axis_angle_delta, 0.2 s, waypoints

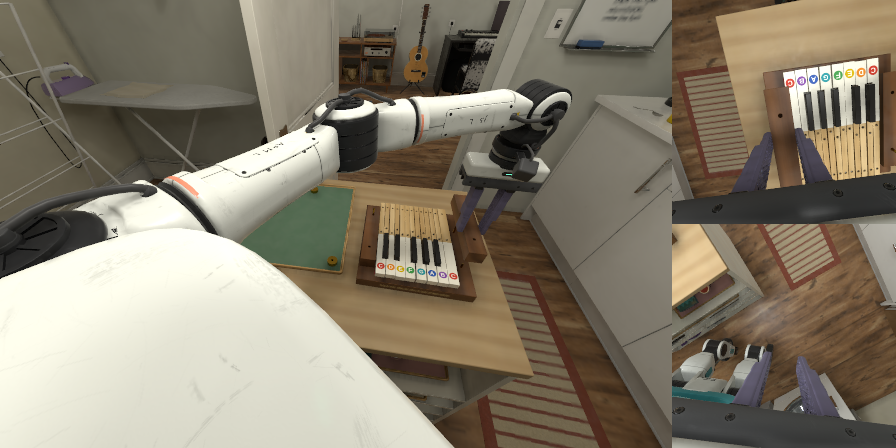R 310 -291 1075, 0 0 -100, -1 -100 0, 40. L 616 153 954, -1 0 -100, -61 79 1, 35. Base. Head 48 44. Camera 125 61 1346, 48 54 -70, 75 -67 0

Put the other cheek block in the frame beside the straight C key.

right position: 0.0 0.1 0.0; rotation: 0.98 -0.17 0.12 0.8
left position: 0.4 -0.4 -1.0; rotation: -0.17 -0.98 -0.06 0.5; gripper: 0.0
base: -0.1 0.0 0.0
